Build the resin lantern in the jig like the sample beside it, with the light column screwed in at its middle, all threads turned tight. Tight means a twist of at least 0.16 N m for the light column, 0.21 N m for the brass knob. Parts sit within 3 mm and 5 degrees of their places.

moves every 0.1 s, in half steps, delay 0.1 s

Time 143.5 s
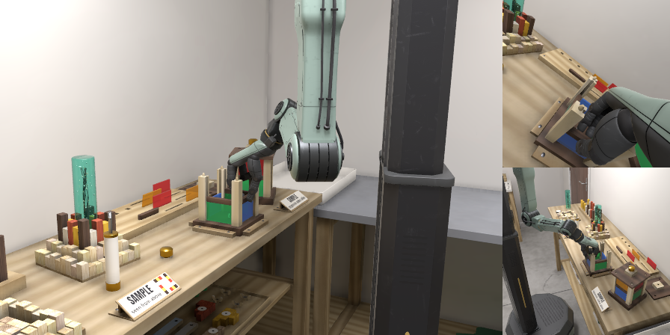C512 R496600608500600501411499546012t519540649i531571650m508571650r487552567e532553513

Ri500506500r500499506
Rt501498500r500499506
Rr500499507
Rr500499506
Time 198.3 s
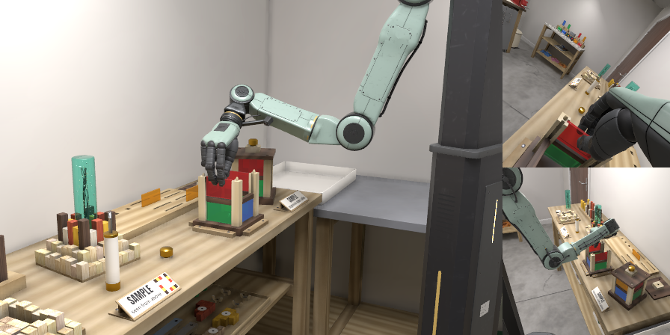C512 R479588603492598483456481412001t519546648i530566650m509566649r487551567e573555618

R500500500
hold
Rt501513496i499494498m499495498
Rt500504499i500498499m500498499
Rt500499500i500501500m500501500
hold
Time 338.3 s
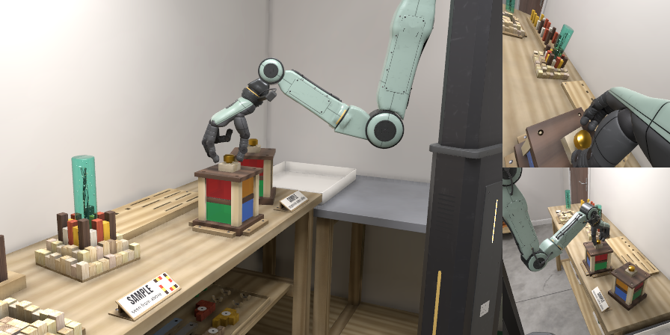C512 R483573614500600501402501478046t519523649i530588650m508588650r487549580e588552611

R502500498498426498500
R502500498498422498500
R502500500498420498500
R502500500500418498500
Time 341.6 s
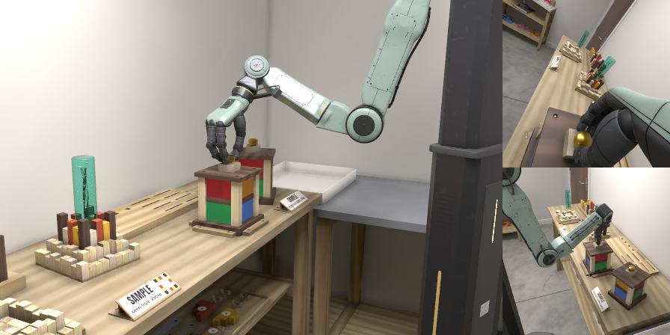C512 R484573614501600500415500447024t519528649i532570651m509572650r487549572e583551614

R501500504502572500500r500501497
R501502504500570500500
R501502504500570502500t503511498i498492497r500501498
R501500504502568502500
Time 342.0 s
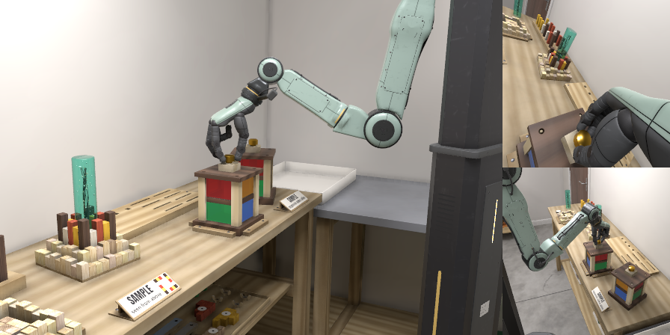C512 R483573615501600499400501500024t519528649i532570651m508572650r486551569e591553610

R500502502502568500500
R500502502500570500500
R503500503500570500500
R503500503502572500500
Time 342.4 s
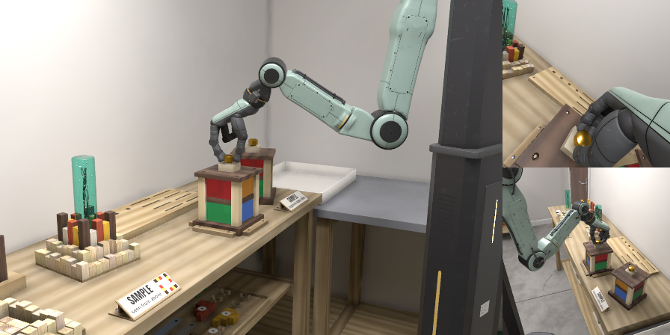C512 R484573616500600499414500552024t519528649i532570650m508571650r486551568e589552607

R502502502502576498500
R502500502500580498500
R502500502500570500500
R502500502502552500500
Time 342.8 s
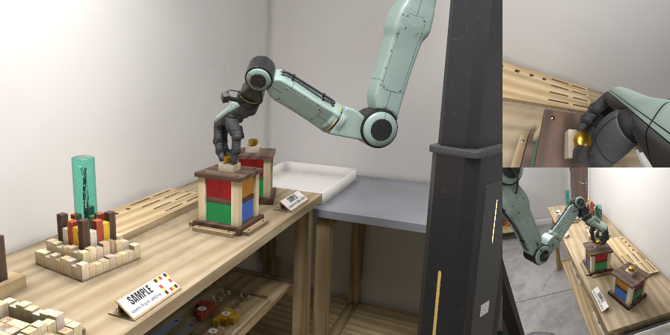C512 R484573616500600499457501590024t520528649i532570650m508571650r486551568e578550604

R502500500502532500500
Rt502509498i498493498m500497499r500501499
Rr500501500
Rt502508499
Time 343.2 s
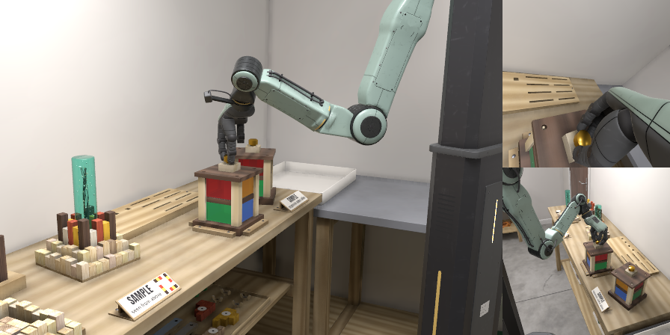C512 R484573616500600500476500597024t519528649i531571651m508571650r486552567e574549602

Rm500497499
R500500500
Rt501506499i499496499m500498499
Rt500501500i500499500m500499500
R500500500500498500500t500499500i500501500m500501500
R500502500500496500500
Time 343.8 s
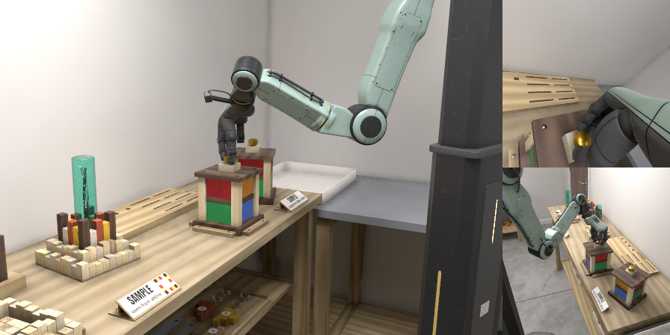C512 R484573616500600500475500597026t519527649i531572651m508572650r486552568e574549603

R500502500500492500500t500499500i500501500m500501500
R500500500500478500500t500499500i500501500m500501500
R498498500500458500500t500496500i500504500m500504500
R498498498500436500500t500494500i499509499m500510500r500498504
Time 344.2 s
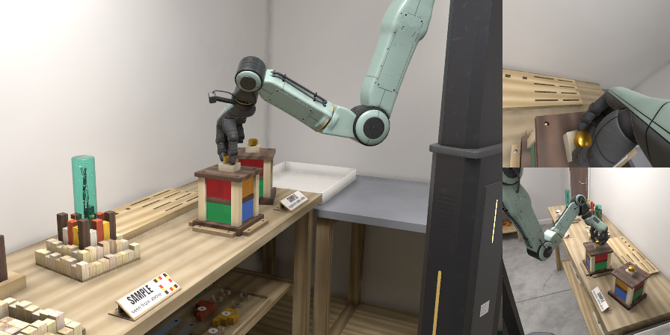C512 R484573616500600500458500591030t519525649i531573651m508574650r486552568e579550604

R498500498498424500500t500493500i499514499m500514500r500499506
R498500498498424500500t500496500r500499506
R498500498500426502500t500500499i500507500r500499506
R500500498500428502500t500502500r500498505
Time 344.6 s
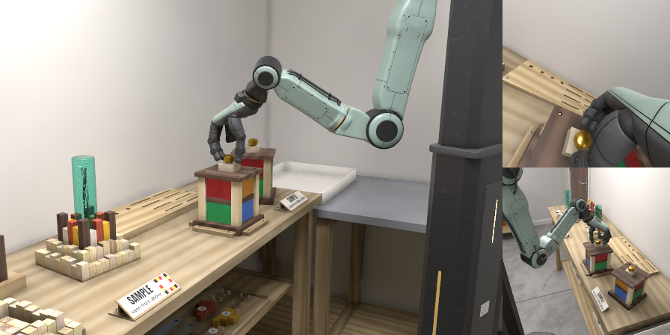C512 R483573615501600500415500553049t519519649i530587650m508588650r487550575e589552608

R499500496498432500500t500503500r500498505
R497498497498432502500t500503500
R500500498498432502500t500503500
R502500498498432500500t500503500
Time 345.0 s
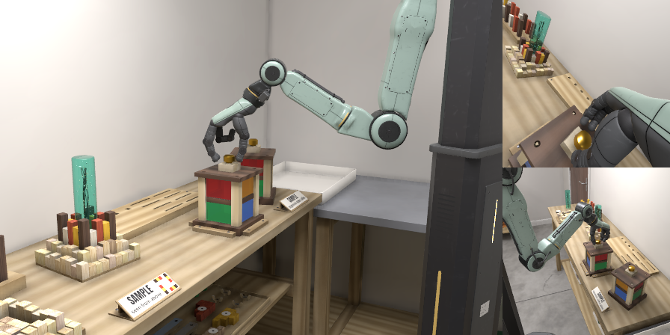C512 R483573615500600500400500502046t519523649i530588650m508588650r487548580e591553610

R500500498500432500500t500502500
R500500498500430500500
R502500498498426498500
R502500498498422498500
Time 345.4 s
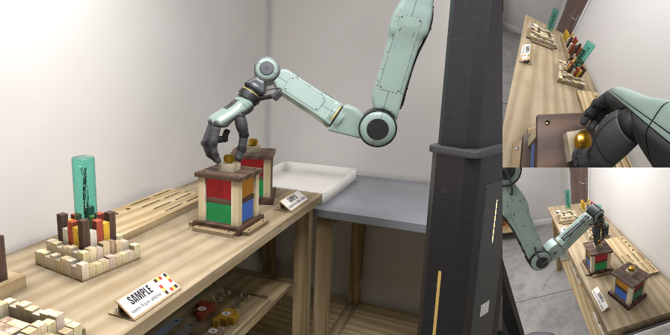C512 R484573614500600500414500449044t519524649i531588650m508588650r487548580e583551614

R502500500500418498500
R502500500500416498500
R502498500500428498500
R502498500500446498500
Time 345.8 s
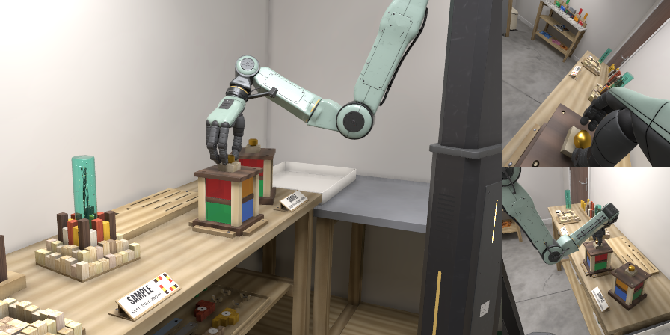C512 R484573614499600500458500409044t519524649i531588650m508588650r487548580e569547620

R502500500500468498500
R502500500500488498500
hold
R500498500500500500500
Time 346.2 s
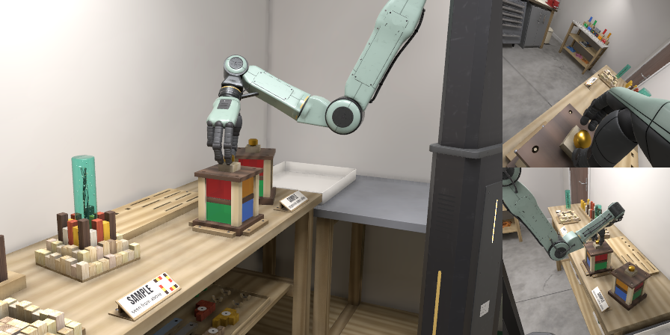C512 R484573614500600500472500404044t519524649i531588650m508588650r487548580e565545621

Ri500499500m500499500
R500500500t500504500i500496500m500496500
Rt500505500i500495500m500495500
Rt500505500i500495500m500495500
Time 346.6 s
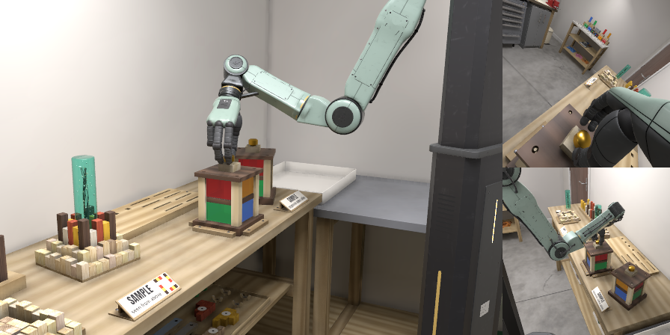C512 R484573614500600500472500404039t519527649i530584650m508585650r487548580e565545621

Rt500499500i500494500m500495500
Ri500494500m500495500
Ri500494500m500495500
Ri500494500m500495500
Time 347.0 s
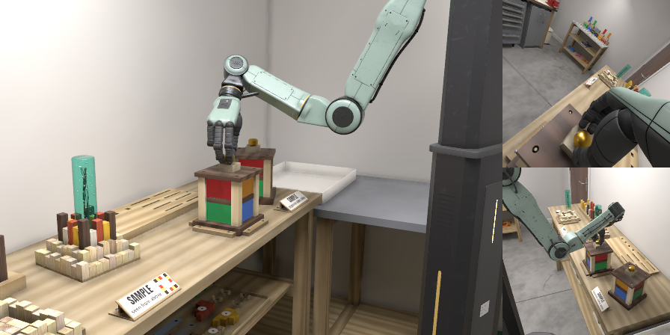C512 R484573614500600500472500404033t519526649i531577650m508578650r487548580e565545621

Ri500494500m500495500
Ri500494500m500495500
Ri500494500m500495500
Ri500499500m500495500
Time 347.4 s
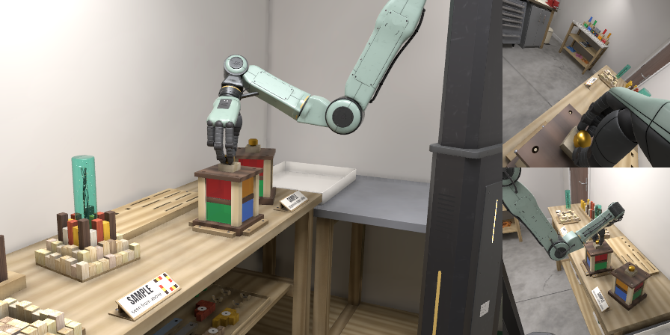C512 R484573613500600500472500404027t519526649i531572651m508572650r487548580e565545621

Ri500500499m500494500
Rt500506500i499496499m500499499
Rt501511498i499493498m500498498r500501497
Rr500500496
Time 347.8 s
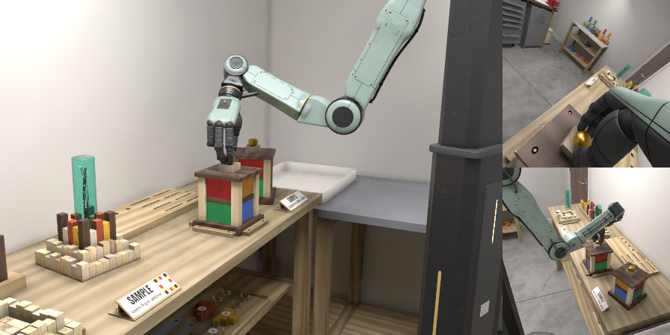C512 R484573613500600500472500404025t519527649i531571651m508571650r487548579e565545621

Rm500497498
R500500500500512500500t501508499m500496498r500500497
R498500500500530500500r500500497
R498500500500550500500r500500497
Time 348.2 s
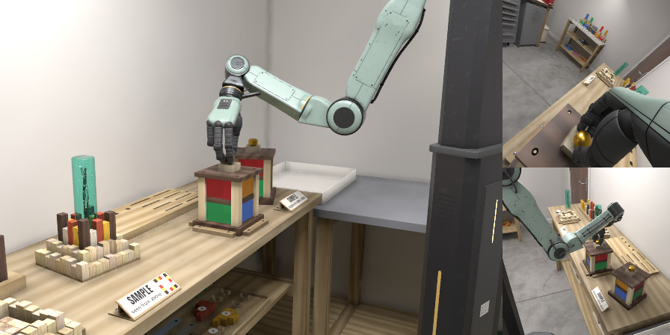C512 R484573613500600500462500408024t519527649i531570650m508571650r487549574e568546620

R498500502500570500500m500497499r500501497
R498500502500580502500r500501497
R498500502500580502500t502510498m500496498r500501497
R498500502500578500500t502511498i499493498m500495498r500501497
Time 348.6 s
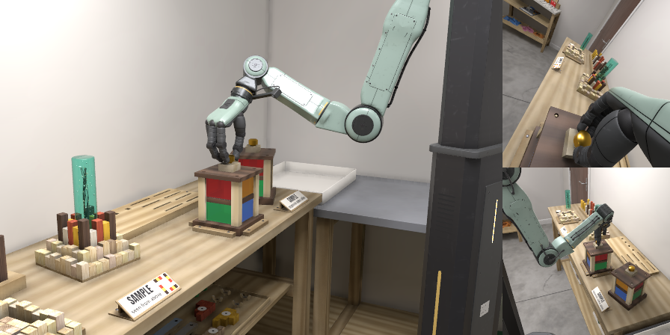C512 R483573614501600500418500443024t519527649i531570650m508571650r487550571e581551615

R498500502500574500500
R500500502502572502500t502511498r500501498
R500500502502570502500m499495498r500501498
R500500502500568502500
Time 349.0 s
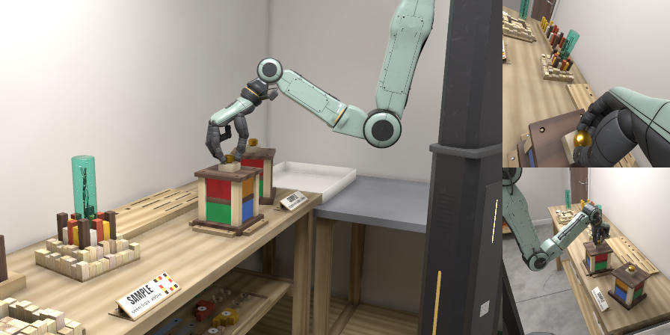C512 R483573615500600500400500496024t519528649i532570650m508571650r486551568e590552610

R501500504500568500500
R501500504502568500500
R500500502502570500500
R502500502502572500500
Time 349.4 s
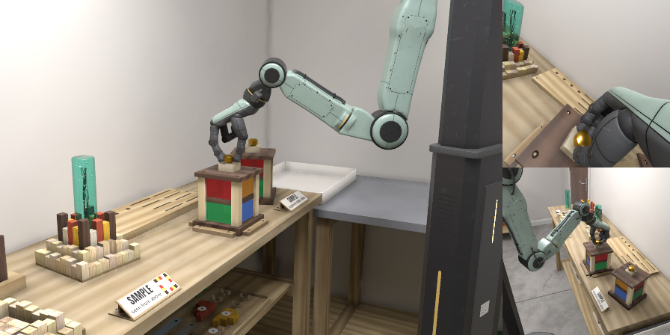C512 R483573615500600499412500548024t519528649i532570650m508571650r486551567e590552608

R502500502502572500500
R502502502500576498500
R502500502500580498500
R502500502502568498500
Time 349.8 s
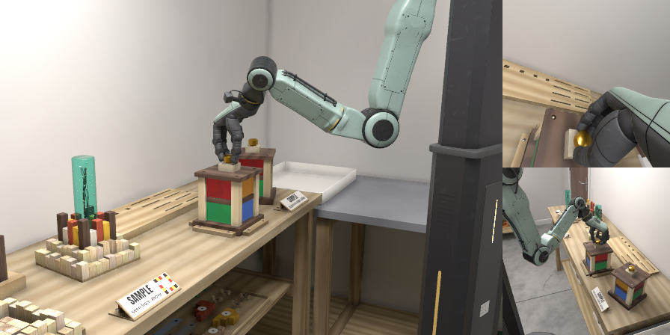C512 R484573616500600499454500589024t519528649i532570650m508571650r486551567e580550604

R502500500502548498500t503511498
R500500500500526500500
R500500500
R500500500500502498500
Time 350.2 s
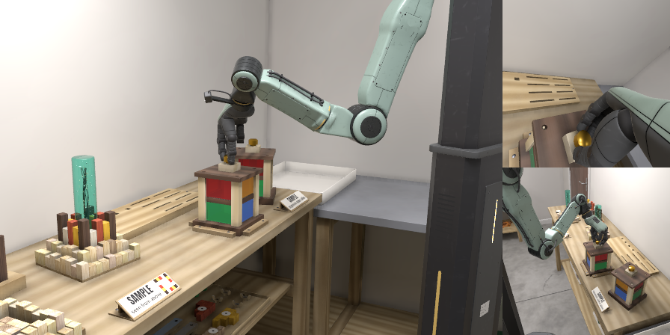C512 R484573616499600500476500597024t519528649i532570650m508571650r486551567e574549603

hold
hold
R500500500500498500500t502509498i498494498m500497498
Rt501503499i499498499m500499499
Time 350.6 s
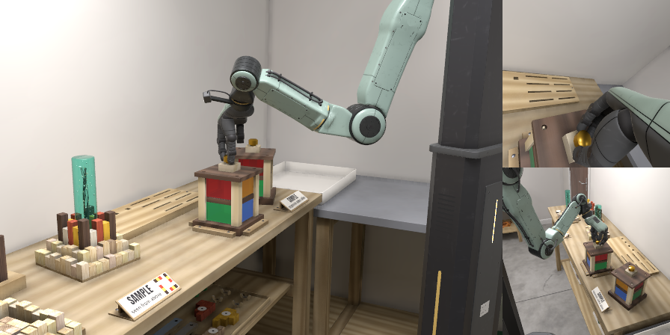C512 R484573616500600500476500597024t519527649i531570650m508571650r486551567e574549603

R500500500500496500500t500499500i500501500m500501500
R500500500500494500500
R500500498500480500500t500499500i500501500m500501500
R498500498500462500500i500501500m500501500
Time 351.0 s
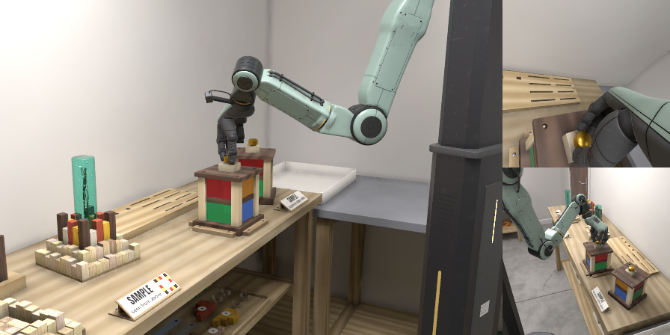C512 R484573616500600500468500595027t519526649i531572651m508572650r486551567e576549603

R498500498500442500500t500498500i500503500m500503500
R498500498498426500500t500495500i500507500m500509500r500499503
R500498498498422502500t500493500i500513500m500515500r500498507
R500498498500426502500i499513499m500512500r500498509
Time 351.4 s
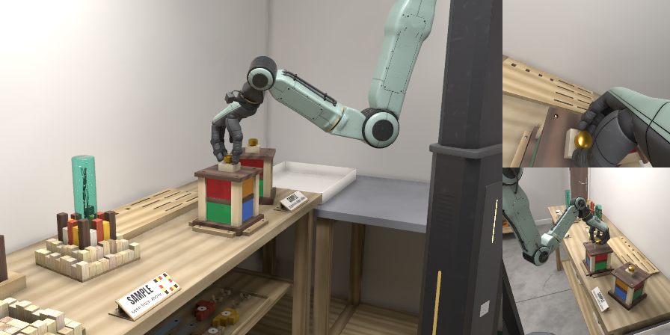C512 R484573615501600500425501566040t519521649i531579651m508581650r487550570e586552607

R500500498500428502500t501498500r500498508
R498500498498430502500t501501500r500499505
R500500498498432500500t500503500i500501500r500500503
R500500498498432500500t500503500r500500502
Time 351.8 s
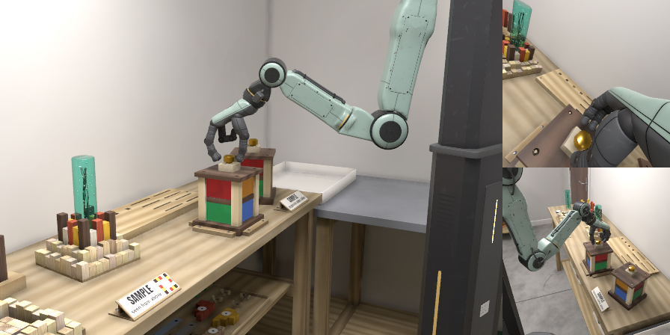C512 R483573615500600500402500518048t519520649i530588650m508588650r487548578e591553609

R500500498498432500500t500503500
R500500498500432500500t500503500
R500500498500430500500
R502502498498426500500
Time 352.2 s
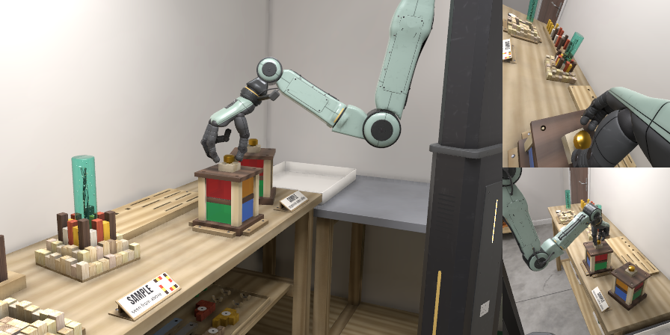C512 R483573614500600501406500465045t520524649i531588650m508588650r487548579e586552612

R502500498498422500500
R502500498500420498500
R502500500500418498500
R502500500500426498500
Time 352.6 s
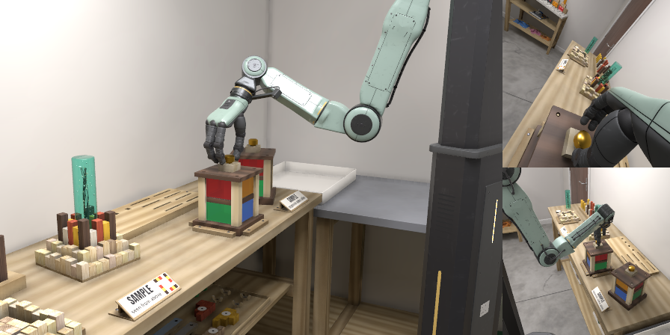C512 R484573614499600500445500417045t519524649i531588650m508588650r487548579e573548618

R502498500500442498500
R504498499500462498500
R502500500500484498500
hold
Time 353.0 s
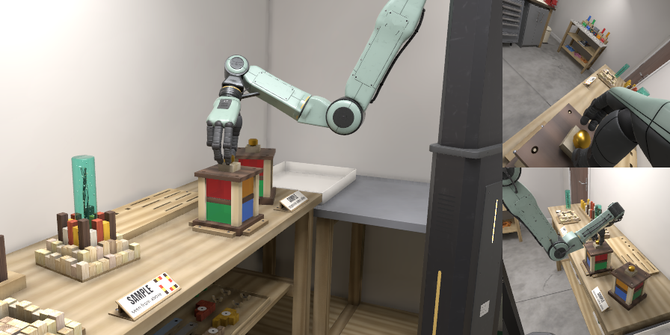C512 R484573614500600500472500404045t519524649i531588650m508588650r487548579e565545621

R502500500
hold
R500500500t500503500i500498500m500497500
Rt500505500i500496500m500495500
Ri500496500
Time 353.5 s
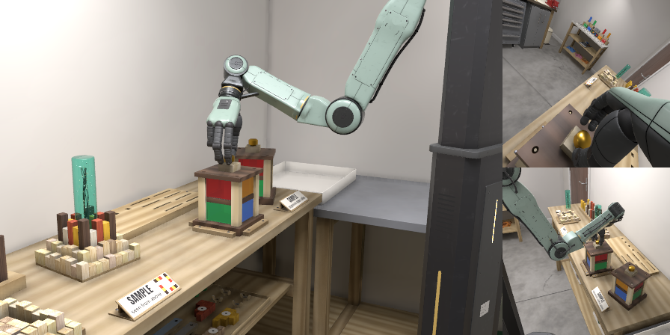C512 R484573613500600500472500404040t520526649i531586650m508585650r487548579e565545621

Rt500499500i500496500m500495500
Ri500496500m500495500
Rt500499500i500496500m500495500
Ri500496500m500495500
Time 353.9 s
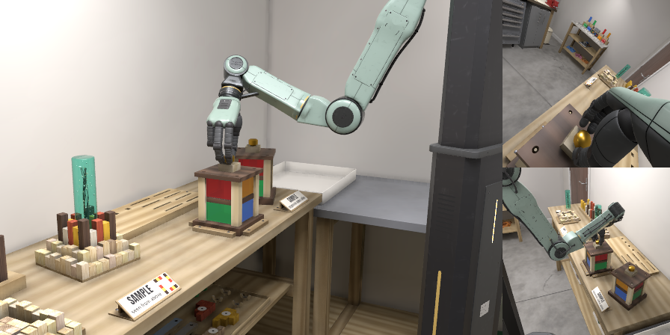C512 R484573613500600500472500404035t519525649i531581650m508579650r487548579e565545621

Ri500496500m500495500
Ri500496500m500495500
Ri500496500m500495500
Ri500496500m500495500
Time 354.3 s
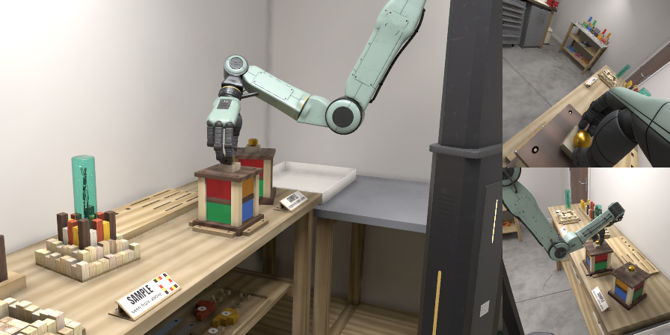C512 R484573613500600500472500404030t519525649i531576650m508573650r487548579e565545621

Ri500496500m500495500
Ri500496500m501500500
Ri500495500
Ri500495500m500501499
